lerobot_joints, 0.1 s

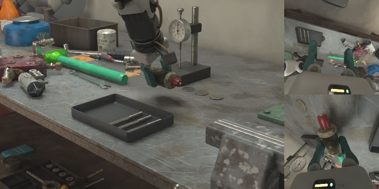R joints 11 81 38 54 -56 30 -58, 681 -85 66, 46 13 -88, -89 2 -46, 36. L joints -22 14 3 112 -1 55 25, 402 23 278, 0 0 -100, 0 100 0, 72. Torso joints 742. Camera -29 -799 373, 64 69 -33, 73 -68 -2
{"right_j1.pos": 10.8, "right_j2.pos": 81.2, "right_j3.pos": 38.4, "right_j4.pos": 54.3, "right_j5.pos": -56.3, "right_j6.pos": 29.6, "right_j7.pos": -57.7, "right_grip.pos": 50, "left_j1.pos": -21.6, "left_j2.pos": 13.8, "left_j3.pos": 3.3, "left_j4.pos": 111.7, "left_j5.pos": -1.0, "left_j6.pos": 54.6, "left_j7.pos": 25.4, "left_grip.pos": 100, "t1.pos": 741.6}

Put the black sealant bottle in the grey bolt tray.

{"right_j1.pos": 9.7, "right_j2.pos": 78.1, "right_j3.pos": 34.9, "right_j4.pos": 58.4, "right_j5.pos": -55.8, "right_j6.pos": 28.6, "right_j7.pos": -47.5, "right_grip.pos": 37, "left_j1.pos": -21.6, "left_j2.pos": 13.8, "left_j3.pos": 3.3, "left_j4.pos": 111.7, "left_j5.pos": -1.0, "left_j6.pos": 54.5, "left_j7.pos": 25.3, "left_grip.pos": 100, "t1.pos": 741.7}
